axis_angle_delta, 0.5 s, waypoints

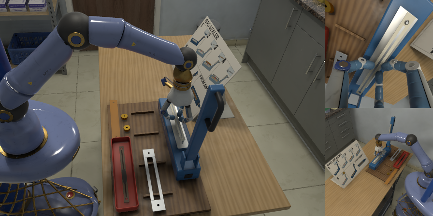R 568 200 103, 2 -4 -100, 93 37 0, 16, tips 0 -19 133, 12 8 131, -12 8 131. Base. Camera 619 -518 818, -11 72 -68, 97 21 7

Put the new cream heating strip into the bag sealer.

position: 0.1 0.0 -0.3; rotation: 0.43 0.58 0.70 0.7; gripper: 0.1; thumb: 0.0 0.2 -0.1; index: -0.1 -0.1 -0.1; middle: 0.1 -0.1 -0.1
base: 0.0 0.0 0.0
